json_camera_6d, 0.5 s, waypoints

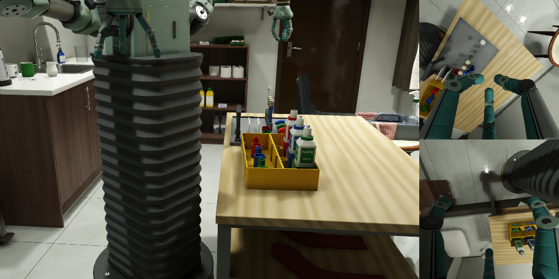R -212 -224 942, -1 95 32, 66 -23 72, 142, tips 0 -82 147, 71 41 147, -71 41 147. L 353 -492 1792, 5 93 37, 43 -36 83, 22, tips 0 19 147, 17 -10 147, -17 -10 147. Base. Camera 525, 1 -95 -31
{"right": {"position": [-0.212, -0.224, 0.942], "rotation": [-0.755, -0.217, 0.619, 0.656, -0.230, 0.719], "gripper": 0.142, "thumb": [0.000, -0.082, 0.147], "index": [0.071, 0.041, 0.147], "middle": [-0.071, 0.041, 0.147]}, "left": {"position": [0.353, -0.492, 1.792], "rotation": [-0.902, -0.116, 0.415, 0.428, -0.357, 0.830], "gripper": 0.022, "thumb": [0.000, 0.019, 0.147], "index": [0.017, -0.010, 0.147], "middle": [-0.017, -0.010, 0.147]}, "base": [0.000, 0.000, 0.000]}

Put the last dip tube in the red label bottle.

{"right": {"position": [-0.211, -0.224, 0.942], "rotation": [-0.755, -0.217, 0.619, 0.656, -0.231, 0.719], "gripper": 0.142, "thumb": [0.000, -0.082, 0.147], "index": [0.071, 0.041, 0.147], "middle": [-0.071, 0.041, 0.147]}, "left": {"position": [0.312, -0.416, 1.873], "rotation": [-0.836, -0.176, 0.519, 0.548, -0.283, 0.787], "gripper": 0.022, "thumb": [0.000, 0.019, 0.147], "index": [0.016, -0.010, 0.147], "middle": [-0.016, -0.009, 0.147]}, "base": [0.000, 0.000, 0.000]}
